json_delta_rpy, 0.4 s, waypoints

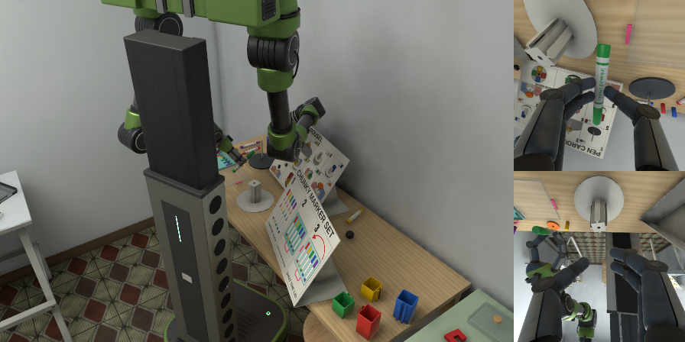R 393 -17 241, -61 26 -75, -32 -95 -7, 29, tips 0 -23 145, 12 23 147, -12 23 147. L 365 134 138, 35 -49 -80, 59 78 -23, 10, tips 0 14 145, 12 -13 146, -12 -12 146. Base. Camera -912 -845 1169, 68 48 -56, 56 -83 -3

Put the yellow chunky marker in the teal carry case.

{"right": {"position": {"x": -26.4, "y": -173.5, "z": 3.6}, "rotation": {"roll": -6.2, "pitch": -20.2, "yaw": -5.8}, "thumb": {"thumb_x": 0.0, "thumb_y": 0.1, "thumb_z": 0.2}, "index": {"index_x": 0.0, "index_y": 0.0, "index_z": 0.2}, "middle": {"middle_x": 0.0, "middle_y": -0.2, "middle_z": 0.2}}, "left": {"position": {"x": 77.2, "y": 151.7, "z": -68.5}, "rotation": {"roll": 22.9, "pitch": 13.6, "yaw": 8.1}, "grip": 0.00, "thumb": {"thumb_x": 0.0, "thumb_y": -14.6, "thumb_z": -6.1}, "index": {"index_x": 0.0, "index_y": 11.4, "index_z": -4.9}, "middle": {"middle_x": 0.0, "middle_y": 12.6, "middle_z": -5.1}}}
